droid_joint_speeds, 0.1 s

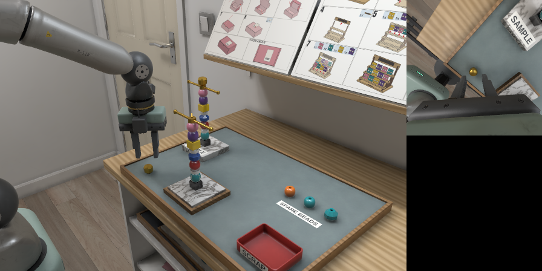R joints 11 0 4 121 0 59 -56, 405 -46 82, 0 0 -100, 76 -65 0, 36. Torso joints 376. Camera 30 -779 525, 54 71 -44, 78 -62 -4

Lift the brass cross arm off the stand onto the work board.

[0.06, -0.15, -0.09, -0.48, 0.01, 0.62, -0.61, 0.68, 0.000]
